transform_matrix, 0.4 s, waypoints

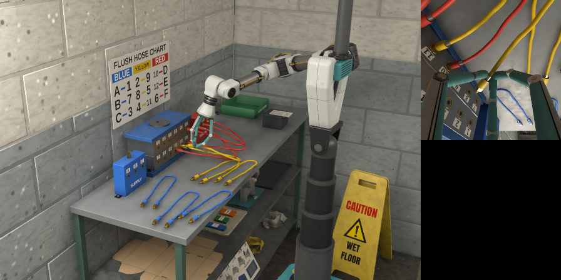R 593 48 104, 19 29 -94, -74 67 6, 4, tips 0 -12 198, 6 5 197, -1 5 196. Base. Camera -649 1847 1027, 50 -78 -38, -84 -54 1
matrix: -0.650 -0.736 0.189 0.593 -0.680 0.675 0.287 0.048 -0.339 0.058 -0.939 0.104; gripper: 0.004; thumb: 0.000 -0.012 0.198; index: 0.006 0.005 0.197; middle: -0.001 0.005 0.196
base: 0.000 0.000 0.000

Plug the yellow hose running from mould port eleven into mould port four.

matrix: -0.914 -0.263 0.310 0.617 -0.209 0.958 0.195 0.038 -0.348 0.113 -0.931 0.135; gripper: 0.058; thumb: 0.000 0.025 0.180; index: -0.035 -0.020 0.170; middle: 0.035 -0.021 0.171
